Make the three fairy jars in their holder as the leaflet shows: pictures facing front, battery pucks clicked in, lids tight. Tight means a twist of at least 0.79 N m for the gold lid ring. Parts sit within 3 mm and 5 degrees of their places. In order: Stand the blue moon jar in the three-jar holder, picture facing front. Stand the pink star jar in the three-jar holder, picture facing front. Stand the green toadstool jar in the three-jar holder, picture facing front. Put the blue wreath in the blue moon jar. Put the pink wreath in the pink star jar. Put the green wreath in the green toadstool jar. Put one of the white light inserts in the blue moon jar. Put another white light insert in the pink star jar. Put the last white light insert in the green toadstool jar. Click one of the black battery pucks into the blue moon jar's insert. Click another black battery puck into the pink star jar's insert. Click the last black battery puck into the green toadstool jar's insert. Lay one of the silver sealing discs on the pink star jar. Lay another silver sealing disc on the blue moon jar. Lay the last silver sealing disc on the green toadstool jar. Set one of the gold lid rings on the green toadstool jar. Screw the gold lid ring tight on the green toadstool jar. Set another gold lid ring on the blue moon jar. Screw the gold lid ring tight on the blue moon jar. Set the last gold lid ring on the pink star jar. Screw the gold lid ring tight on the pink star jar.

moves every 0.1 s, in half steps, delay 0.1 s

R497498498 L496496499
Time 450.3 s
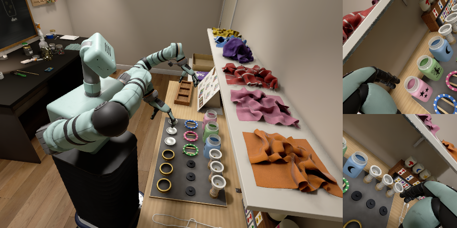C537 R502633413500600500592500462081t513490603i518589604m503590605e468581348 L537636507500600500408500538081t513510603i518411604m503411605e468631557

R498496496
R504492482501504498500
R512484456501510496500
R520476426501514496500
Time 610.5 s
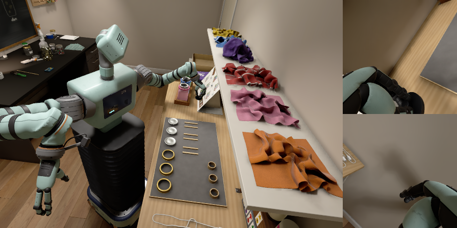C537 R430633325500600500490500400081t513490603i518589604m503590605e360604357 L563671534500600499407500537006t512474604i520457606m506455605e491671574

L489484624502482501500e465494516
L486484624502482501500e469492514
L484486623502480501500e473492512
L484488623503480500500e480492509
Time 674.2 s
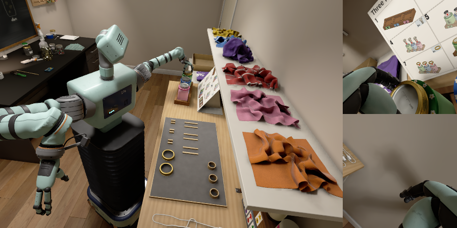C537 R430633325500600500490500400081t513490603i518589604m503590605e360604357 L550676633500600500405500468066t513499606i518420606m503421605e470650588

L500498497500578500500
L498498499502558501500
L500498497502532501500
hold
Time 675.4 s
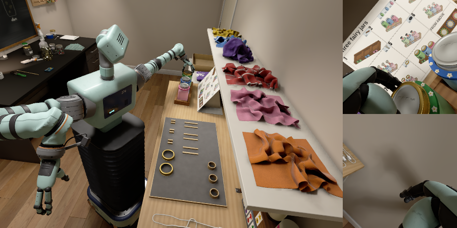C537 R431633326500600500490500400081t513490603i518589604m503590605e360604357 L551675633500600500403500523071t512503605i518419606m503420606e482645587

L497498500500414500500i500499500e438526502
L498498499500406497500m500498500
L501498498500406497500
L501498498498406499500m500499500e489484504
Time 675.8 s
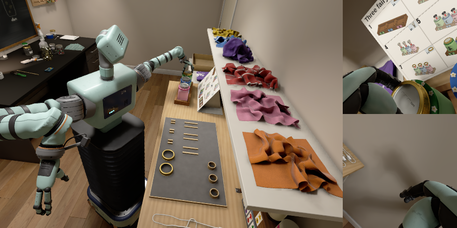C537 R430633325500600500490500400081t513490603i518589604m503590605e360604357 L550675633499600500407500463076t513505605i518416606m503416606e469649588

L500500500498404499500t500501500i500499500m500497500
L500498503500404500500t500502500i500499500
L502498501500404500500t500502499i500498499
L501498498500404500500t500502499i500497499
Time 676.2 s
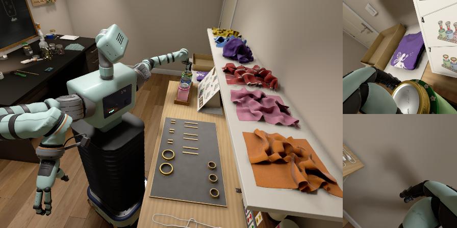C537 R430633325500600500490500400081t513490603i518589604m503590605e360603357 L550676633500600500455499411078t513506605i518416606m503414606e471645589

L500498500500406500500t500502499
L499496502500422500500
L500494500500442500500
L498494499500468500500m501500500
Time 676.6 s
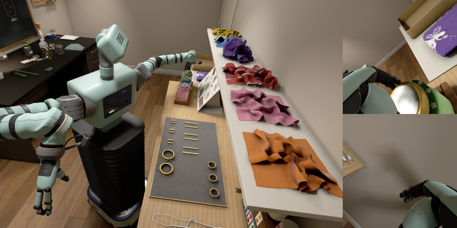C537 R431633325500600500490500400081t513490603i518589604m503590605e359603357 L551676633500600500521500402081t513508604i518413605m503413606e484639588

hold
Lt500501500
hold
Lt500494501i500504501m500502500
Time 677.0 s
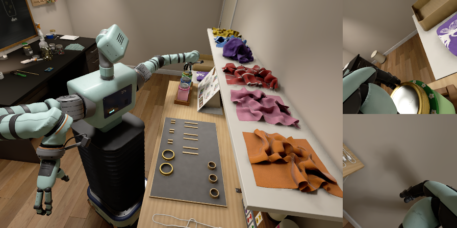C537 R430633325500600500490500400081t513490603i518589604m503590605e359603357 L551676633500600500535500406081t513508604i518413605m504413606e488638587

Lt500488501i500509501m500507500
Lt500485500i500513500m500511499
Lt499494500i500510499m500511499
Lt500499501i500498500m500499500
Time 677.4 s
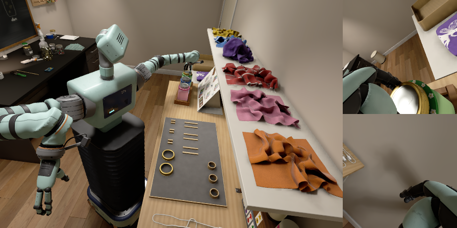C537 R431633325500600500490500400081t513490603i518589604m503590605e359603357 L551676633500600500535500406069t513501604i518420606m504419605e488638587

Lt500491501i499504501m500500501
Lt500480501i499509502m500502501
Lt501475499i499514501m500507500
L497498500500504500500
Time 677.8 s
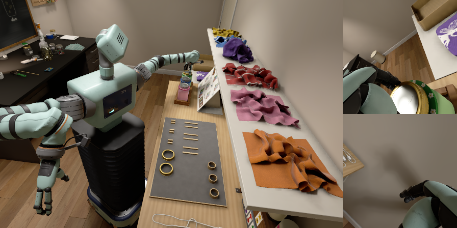C537 R430633325500600500490500400081t513490603i518589604m503590605e359603357 L551676633500600500534500406067t513500605i518420606m504419606e488638587

L499498502500524500500i499515501m500508499
L497498500500548500500t500478499
L496498499500574500500
L498498499500594500500t499478499
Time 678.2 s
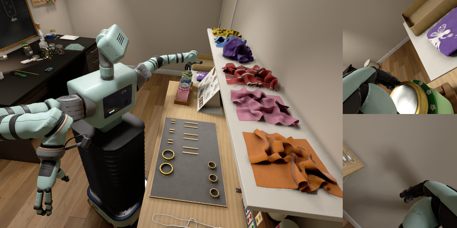C537 R431633325500600500490500400081t513490603i518589604m503590605e360603357 L551676633500600500516500401066t514499605i517420606m503420605e483640588

L498498499500602500500
L497498500500604500500
L497498500498604499500
L498498499500600497500
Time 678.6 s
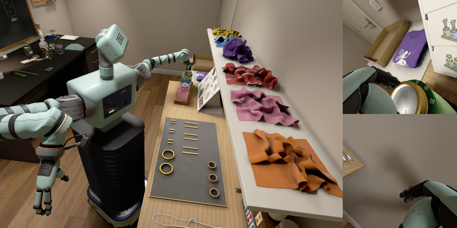C537 R430633325500600500490500400081t513490603i518589604m503590605e359603357 L551676633499600500445499417066t514499605i517420606m503420605e470646589

L498498499500584497500t498478499m501507500
L498498499498564499500
L500496500500536500500
L500496500
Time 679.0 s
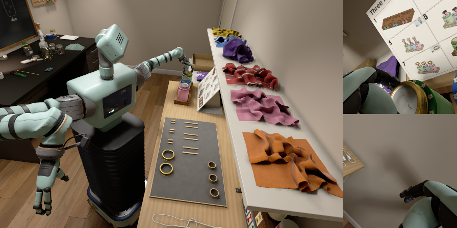C537 R430633325500600500490500400081t513490603i518589604m503590605e359603357 L551676633500600500406500466066t514499605i517420606m503420605e469649588

hold
hold
L498498499500508500500t498473498i500518501m501509500
L498500499500518500500t500457492i500528498m501515499
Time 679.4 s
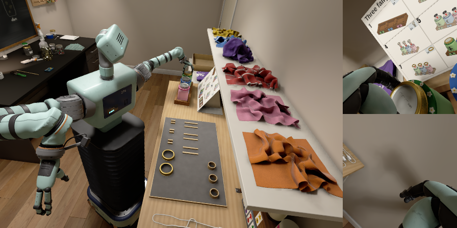C537 R430633325500600500490500400081t513490603i518589604m503590605e359603357 L551676633500600500405500470066t514499605i517421606m503420605e470649588

L500500500500520500500t500453489i500532497m501516498
L500502500500518500500t501452488i499533496m501518498
L498502499500518500500t500451487
L500500500500518500500
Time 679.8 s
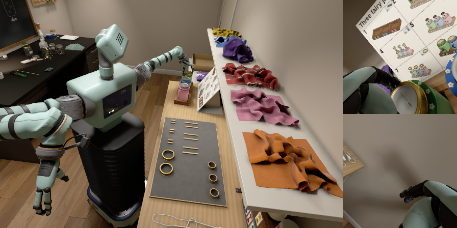C537 R430633325500600500490500400081t513490603i518589604m503590605e360603357 L550676633500600500402500482064t514498605i518422606m503421605e472649588

L500500500500518500500
L501500498500516500500
L501500498500516500500t496453487
L501500498500516500500
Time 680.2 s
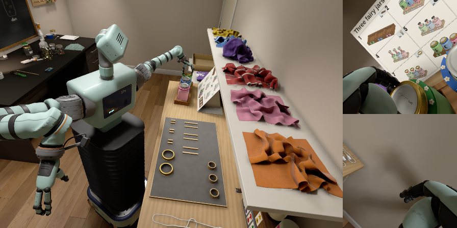C537 R430633325500600500490500400081t513490603i518589604m503590605e360603357 L550676633500600500400500493064t517498605i516421606m502421605e474648588

L501500498500514500500
L500500497500510500500t492452487i502534496
L500500497500510500500
L500500497500510500500
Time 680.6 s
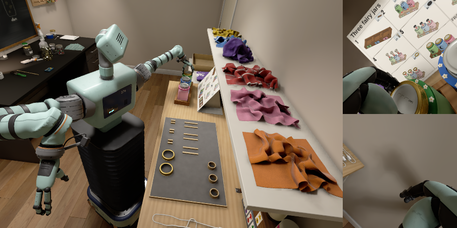C537 R430633325500600500490500400081t513490603i518589604m503590605e360603357 L550676633500600500400500500064t519497605i516421606m501422605e475648588

L500500497500510500500t490452487m504517498
L500498500500498500500
Lt488452487
L500498497500504500500
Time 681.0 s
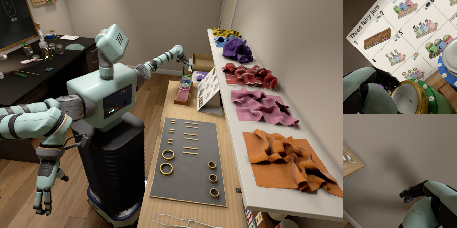C537 R430633325500600500490500400081t513490603i518589604m503590605e359603357 L550676633500600500400500500064t518498605i518421606m502422605e475648588

hold
hold
L500500500500508500500t488452486i500533496
L500500500500510500500
L500502497500512500500
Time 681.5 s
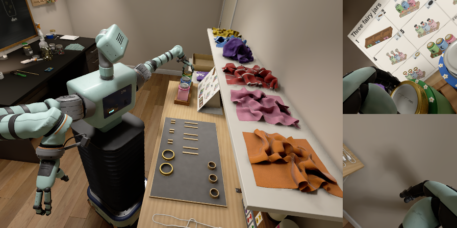C537 R430633325500600500490500400081t513490603i518589604m503590605e359603357 L550676633500600500400500499064t517498605i518421606m503421605e475648588

L500502500500514500500
L500502500500514500500
L500502500500514500500t487452486
L500502500500516500500
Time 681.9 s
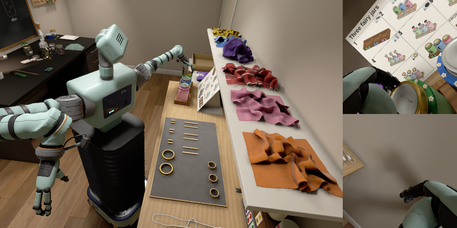C537 R430633325500600500490500400081t513490603i518589604m503590605e359603357 L550676633500600500400500503064t517498605i517421606m502421605e476648587

L500502500500514500500
L500502500500512500500
hold
hold
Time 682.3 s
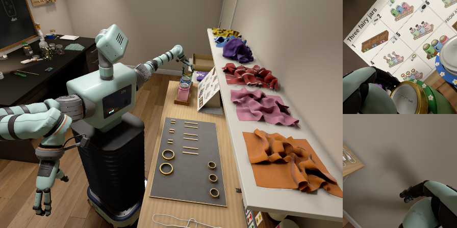C537 R430633325500600500490500400081t513490603i518589604m503590605e359603357 L550676633501600500400500507064t517498605i517421606m502422605e477647587

L500500503500500500500
hold
L500500500i501532496m504517498
hold
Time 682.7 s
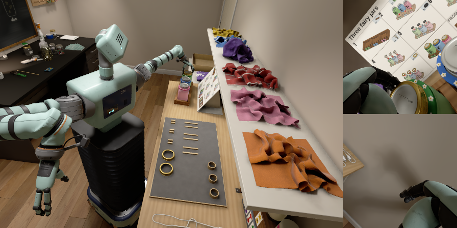C537 R430633325500600500490500400081t513490603i518589604m503590605e359603357 L550676633500600501400500504064t516498605i518422606m503421605e476648587

Lt493467495i501519500m503511499
Lt498495500i500503500m500502500
Lt500501500i499499500m499499500
Lt500501500i499499500m499499500
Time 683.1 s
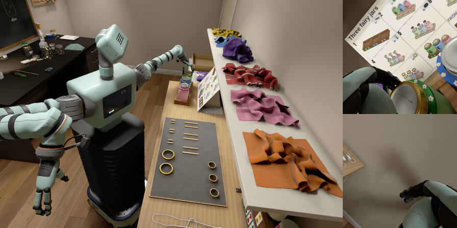C537 R430633325500600500490500400081t513490603i518589604m503590605e359603357 L550676633500600501400500505065t516499604i519421606m504421605e476648587

Lt499501500i499498500m500498500
Lt499501500i500498500m500497500
Lt498508499i500493499m500493500
Lt496510498i500493499m500492500
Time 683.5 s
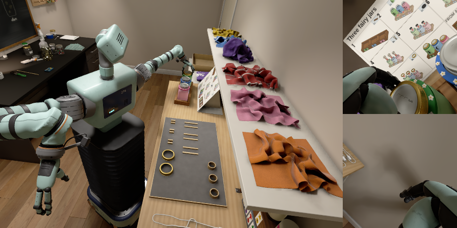C537 R430633325500600500490500400081t513490603i518589604m503590605e359603357 L551677633500600500400500507071t517502604i518418605m503419605e477647587

Lt496507499m500495500
Lt497502500i500499500m501499500
Lt499499501i500501501
hold
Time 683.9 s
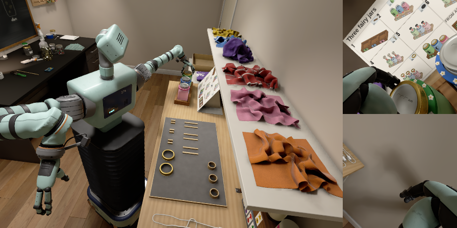C537 R430633325500600500490500400081t513490603i518589604m503590605e359603357 L551677633500600500400500507081t513511603i518411604m503412605e477647587

hold
L498496499500496500500
Lt500499500
L498496499500498500500
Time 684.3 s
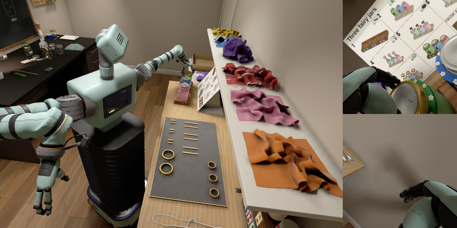C537 R430633325500600500490500400081t513490603i518589604m503590605e359603357 L551677633500600500400500506081t513509604i518413605m504413605e477648587

L498496499
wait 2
L498496499
L498494499500498500500
L498494499500492500500
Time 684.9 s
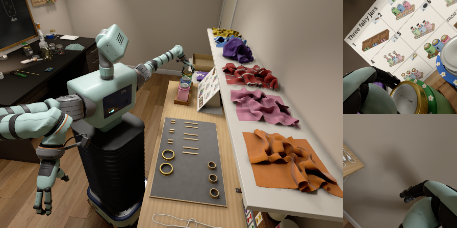C537 R430633325500600500490500400081t513490603i518589604m503590605e359603357 L550677633500600500400500505081t513508604i518413605m504413605e476648587

L500496500500484500500
L499496502500480500500
L499496502500480500500
hold
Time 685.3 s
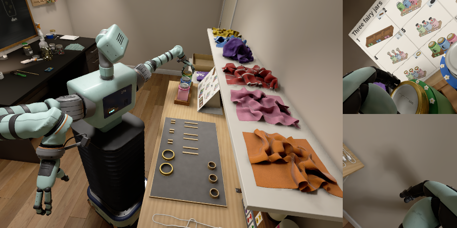C537 R430633325500600500490500400081t513490603i518589604m503590605e359603357 L550676633500600500400500495081t513508604i518413605m504413605e474648588

hold
L498496499500500500500
hold
Lt500494501i500505501m500502500
Lt500488501i500510501m500508500
Lt500486501i500513501m500512500
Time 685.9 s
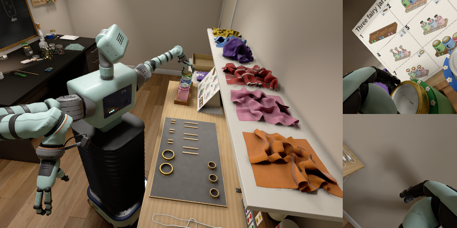C537 R430633325500600500490500400081t513490603i518589604m503590605e359603357 L550676633500600500401500490081t513507604i518414605m504413605e473648588

Lt500489500i500511500m500512500
Lt500495501i500502501m499500500
Lt500480500i499510501m500503500
Lt501466497i499520500m500507499
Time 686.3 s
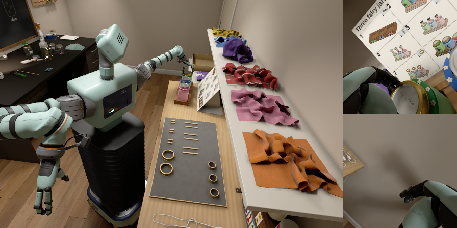C537 R431633326500600500490500400081t513490603i518589604m503590605e359603357 L551676633500600500401500490068t513501604i518421605m503421606e473648588

Lt502462495i499524499m501511499
L500496500500498500500t502462494i499525499m501512499
L500494500500492500500i499525499
L501492498500486500500m500512499
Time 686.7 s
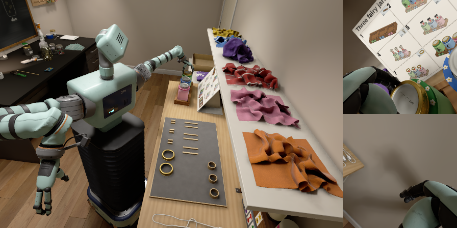C537 R430633325500600500490500400081t513490603i518589604m503590605e359603357 L550676633500600500401500489065t513499605i518421606m503421605e473648588

L500492497500480500500
L498490499500474500500
L498488499501472498500
L497488498501472498500
